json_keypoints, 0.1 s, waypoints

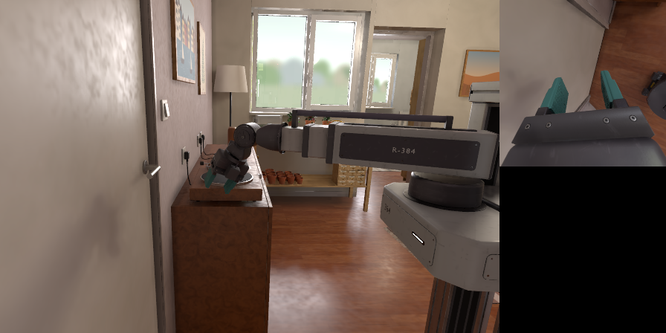R 595 -198 1001, 50 -18 -85, -82 -42 -39, 56. Base. Camera 457 693 1271, 5 -97 -23, -100 -5 2
{"arm": {"points": [535.1, -176.8, 1102.7, 626.0, -182.4, 1015.8, 563.7, -214.2, 986.0]}, "base": [0.0, 0.0, 0.000]}

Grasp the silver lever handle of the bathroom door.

{"arm": {"points": [533.1, -176.5, 1074.5, 625.5, -182.1, 989.1, 563.9, -214.5, 958.5]}, "base": [0.4, 0.1, -0.001]}
